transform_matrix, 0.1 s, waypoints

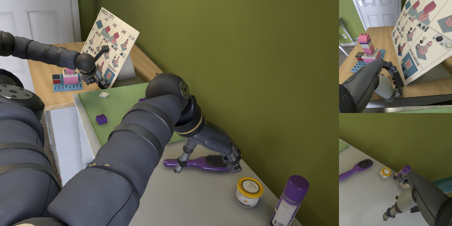R 370 -449 1051, 0 0 -100, 88 -48 0, 96, tips 15 -12 123, 21 106 124, 4 106 125, -13 107 122, -28 104 102. L 599 301 848, 53 -9 -84, -7 -100 6, 42, tips 15 -18 124, 23 -76 125, 7 -76 125, -10 -41 57, -21 -41 52. Base. Camera -37 -701 1492, 62 56 -56, 71 -70 9
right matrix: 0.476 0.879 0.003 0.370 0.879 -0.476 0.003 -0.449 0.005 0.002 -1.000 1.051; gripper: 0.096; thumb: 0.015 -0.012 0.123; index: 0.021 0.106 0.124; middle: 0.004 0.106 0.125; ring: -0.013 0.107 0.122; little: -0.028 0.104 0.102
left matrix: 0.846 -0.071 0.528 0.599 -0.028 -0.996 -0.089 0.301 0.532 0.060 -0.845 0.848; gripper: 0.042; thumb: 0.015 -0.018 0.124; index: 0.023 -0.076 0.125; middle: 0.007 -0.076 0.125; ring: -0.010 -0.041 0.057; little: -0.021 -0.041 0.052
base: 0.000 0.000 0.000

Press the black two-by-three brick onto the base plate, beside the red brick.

right matrix: 0.476 0.879 0.003 0.370 0.879 -0.476 0.004 -0.450 0.005 0.001 -1.000 1.051
left matrix: 0.915 -0.078 0.396 0.585 -0.045 -0.995 -0.092 0.312 0.401 0.066 -0.914 0.854; gripper: 0.028; thumb: 0.016 -0.037 0.120; index: 0.022 -0.066 0.123; middle: 0.006 -0.065 0.122; ring: -0.009 -0.041 0.057; little: -0.021 -0.040 0.052
